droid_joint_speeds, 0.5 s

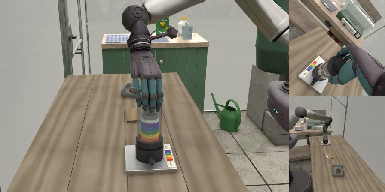R joints 22 50 57 81 -3 67 -89, 515 203 181, 0 0 -100, -38 92 0, 64, tips 15 6 125, 21 84 125, 4 86 125, -12 80 122, -28 81 109. Torso joints 737. Base. Camera 424 1017 499, 13 -93 -35, -99 -13 0

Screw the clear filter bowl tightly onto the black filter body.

[-0.42, -0.76, -0.69, 0.71, 0.26, -1.30, 1.65, 0.49, 0.000, 0.000, 0.000, 0.000, 0.000, 0.000, 0.000, 0.000, 0.000, 0.000, 0.000, 0.000, 0.000, 0.000, 0.000, 0.000, 0.000, 0.000, 0.000]
